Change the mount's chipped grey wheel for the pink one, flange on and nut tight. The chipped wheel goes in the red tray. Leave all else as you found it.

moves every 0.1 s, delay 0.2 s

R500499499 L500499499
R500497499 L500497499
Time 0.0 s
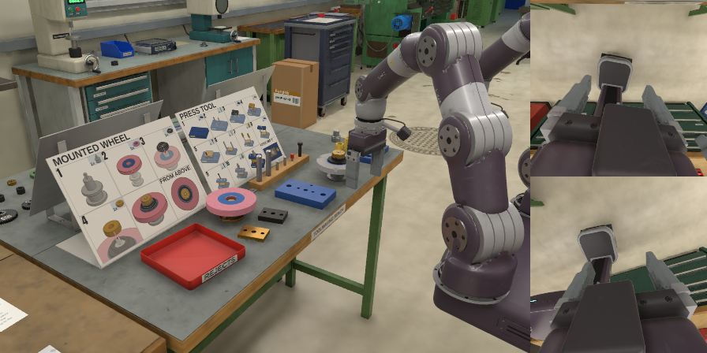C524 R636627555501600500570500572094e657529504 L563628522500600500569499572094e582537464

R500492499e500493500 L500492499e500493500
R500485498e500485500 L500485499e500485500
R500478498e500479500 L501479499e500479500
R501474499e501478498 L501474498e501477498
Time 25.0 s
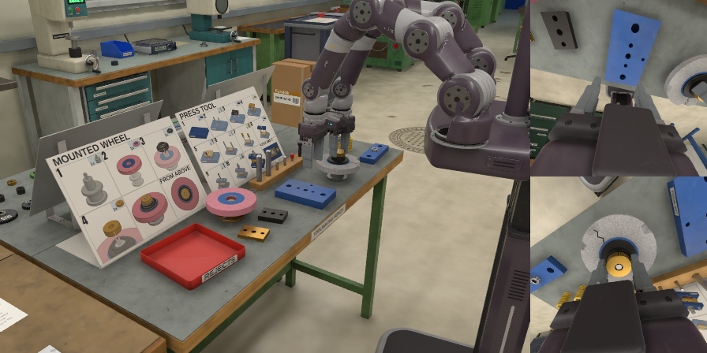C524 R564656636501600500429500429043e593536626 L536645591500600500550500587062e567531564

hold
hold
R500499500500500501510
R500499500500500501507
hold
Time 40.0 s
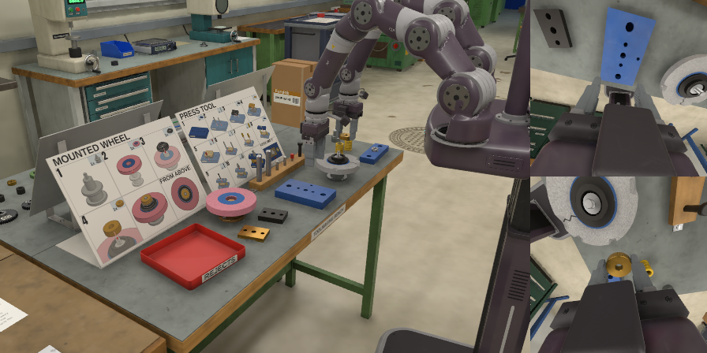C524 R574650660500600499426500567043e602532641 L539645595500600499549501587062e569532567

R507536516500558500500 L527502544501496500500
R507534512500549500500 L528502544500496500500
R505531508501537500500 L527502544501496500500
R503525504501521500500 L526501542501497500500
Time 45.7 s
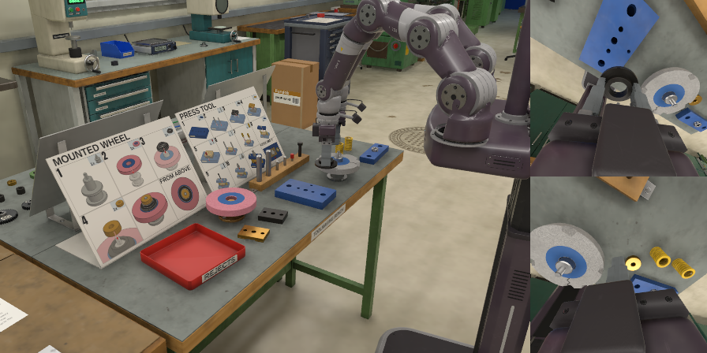C524 R561657661501600500485500599000e595542641 L546649597501600501510499600047e572532569

R494500495500493501500 L484519460500495501500
R499499498 L485526463
L485531466
L487532468
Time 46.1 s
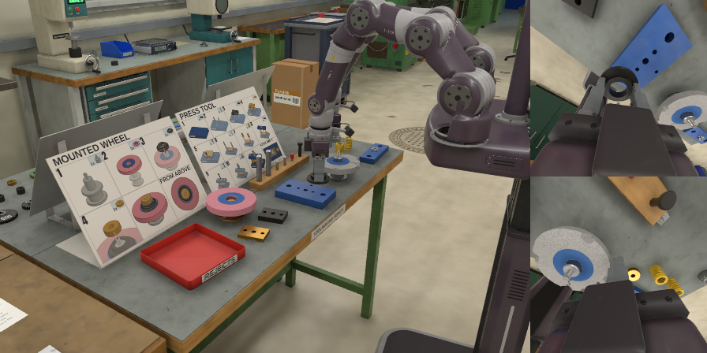C524 R557658658500600500471500596000e593543639 L539655582501600501502499600047e566534563

L490530474
L493527481
L496523489
L499519496
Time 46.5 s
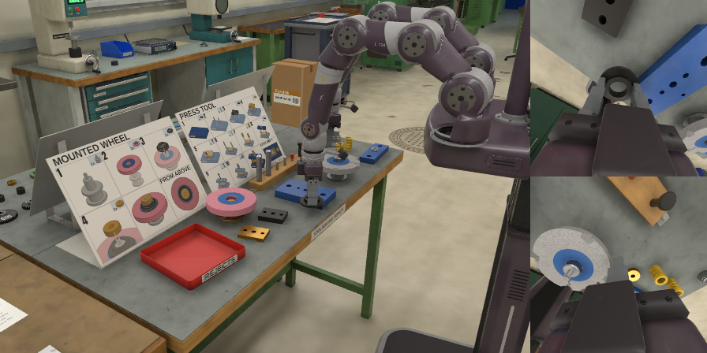C524 R557658658500600500472500596000e593543639 L534669569501600501502499600047e556547556

L500512499
L501507500500500500513
L501503500
hold
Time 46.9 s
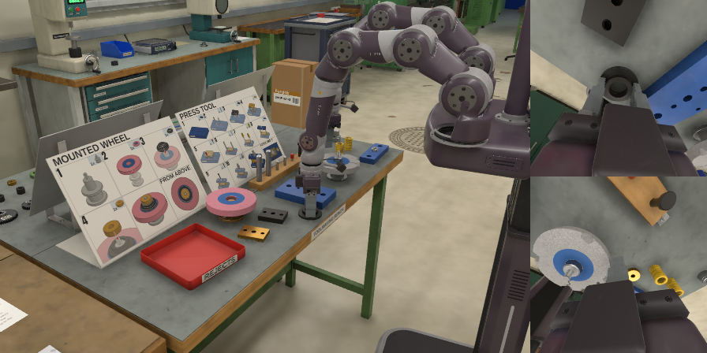C524 R557658658500600500472500596000e593543639 L533675568500600500502500600050e554552556

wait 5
R501499500
hold
hold
hold
L501495499
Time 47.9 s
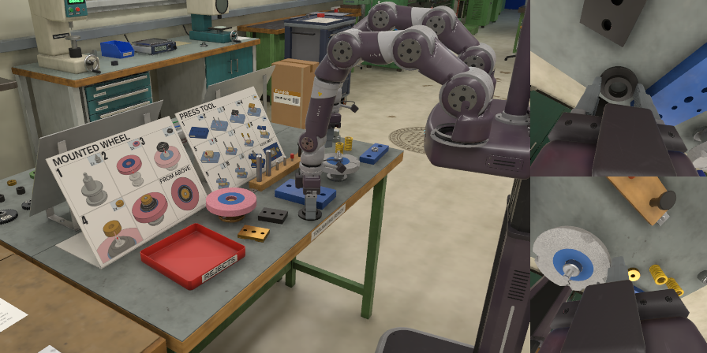C524 R557658659500600500472500596000e593543639 L533676568500600500502500600060e554553557

L501488499
L501476500
L501466500
L504462503500499500500
L508464508500498500460
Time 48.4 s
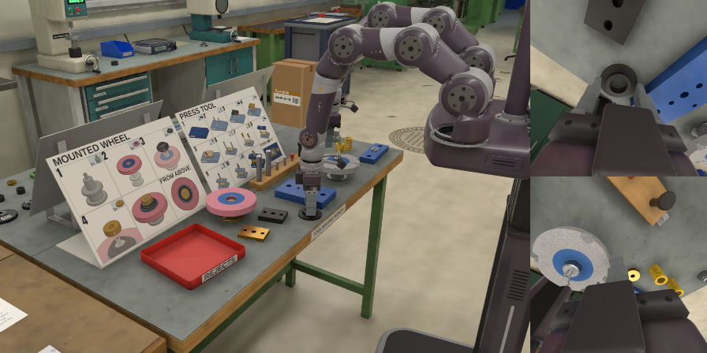C524 R557658659500600500472500596000e593543639 L533669568500600501502499600060e556545555

L516473518500497500460
L524485527500495499460
L530494535499493499480
L533499539500492500500
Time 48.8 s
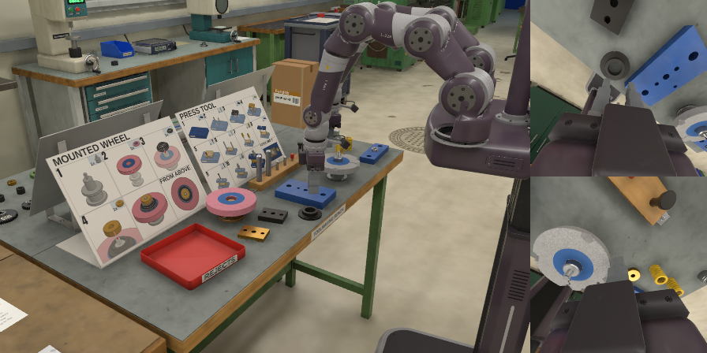C524 R557658658500600500472500596000e593543639 L538656573499600501498499600020e563535559

L534500540500492500500
L535501540500492499500
L535501540501492499500
L535501540501492500500
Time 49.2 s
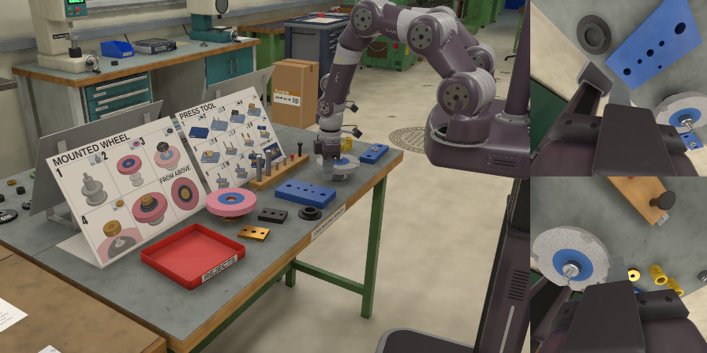C524 R557658659500600500472500596000e593543639 L549656588500600500489500599000e570535567

L532500538501493500500
L529501535501493499500
L523501526501494499500
L515500517
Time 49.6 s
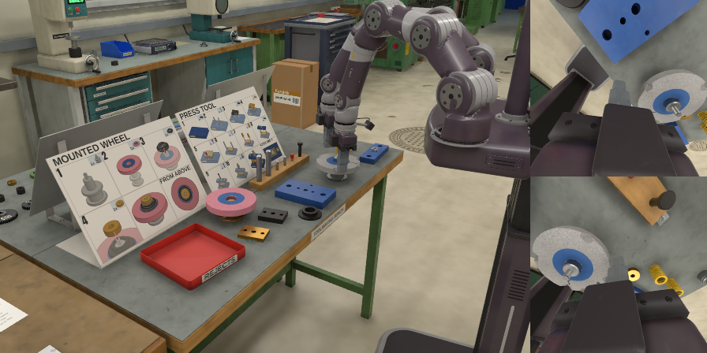C524 R557658659500600500472500596000e593543639 L564656606500600500477500597000e582538580

L507499507501499500500
hold
L501500499
hold
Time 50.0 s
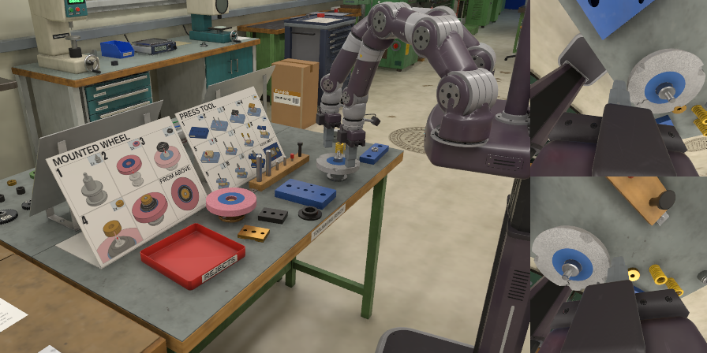C524 R557658659499600500472500596000e593543639 L569657613500600500472500596000e585539582

hold
R501501499 L500501499
R501503498500500499500 L500504499500499500500
R501509498 L500509500
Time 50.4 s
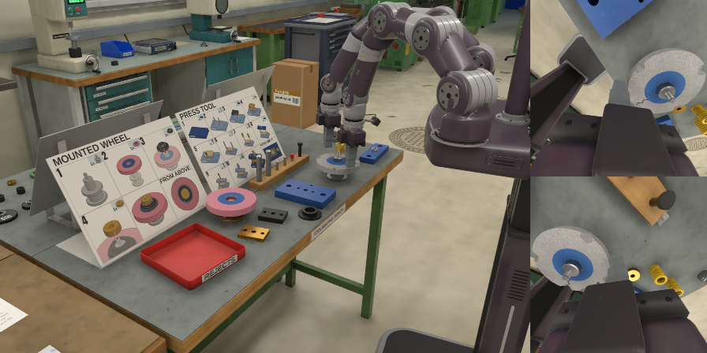C524 R557658659499600500472500596000e593543639 L569657613500600500472500596000e585539582

R501513497 L500514501
R502515496 L500515503
R502514494 L499514504
R503509491 L498508506
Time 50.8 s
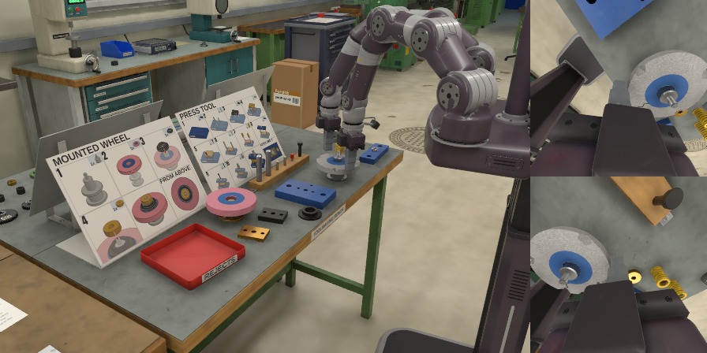C524 R558662658501600500472500596000e592546640 L569661614500600500472500596000e585542583

R503503490 L498504507
R502499491 L499500506
R503500492 L499500506
hold
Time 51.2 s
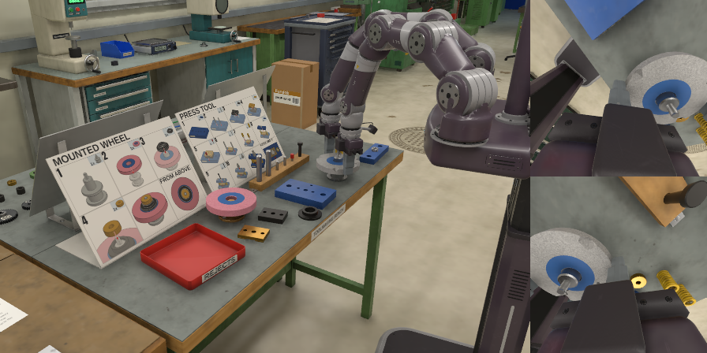C524 R558666656500600500472500596000e590549639 L568665616501600499471501596000e584547585

hold
R504497493 L498496505
R504492493 L498491505
R504484493 L498482506
